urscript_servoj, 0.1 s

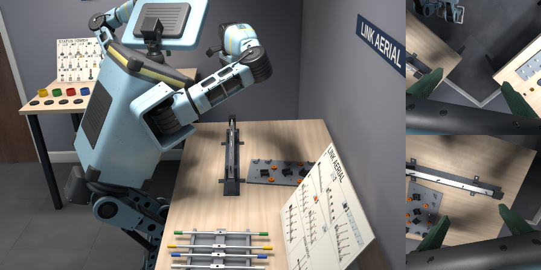R joints 143 16 -87 96 113 -97 85, 441 -14 1057, 0 0 -100, 4 100 0, 93. L joints 44 117 25 125 135 -103 43, 289 357 1136, 0 0 -100, 0 100 0, 110. Torso joints 360. Base. Camera -306 -1402 1628, 35 82 -46, 90 -43 -7
servoj([2.4921, 0.2733, -1.5098, 1.6839, 1.9656, -1.6863, 1.4817]) # right
rq_move(40) # right
servoj([0.7687, 2.0417, 0.4363, 2.1827, 2.3628, -1.7936, 0.7559]) # left
rq_move(0) # left
set_torso([0.360])
set_base([0.000, 0.000, 0.0000])

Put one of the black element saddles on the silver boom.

servoj([2.4433, 0.4184, -1.5368, 1.7775, 1.9127, -1.6726, 1.4793]) # right
rq_move(116) # right
servoj([0.7703, 2.0405, 0.4355, 2.1829, 2.3623, -1.7951, 0.7558]) # left
